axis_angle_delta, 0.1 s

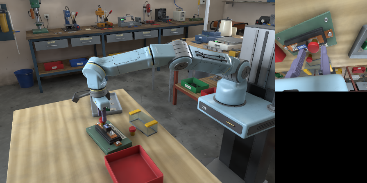R 756 -49 943, 0 1 -100, 3 -100 -1, 40. Base. Camera 945 729 1399, -38 -82 -42, -90 43 -2

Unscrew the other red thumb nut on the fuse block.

position: 0.0 0.4 -1.3
base: 0.0 0.0 0.0
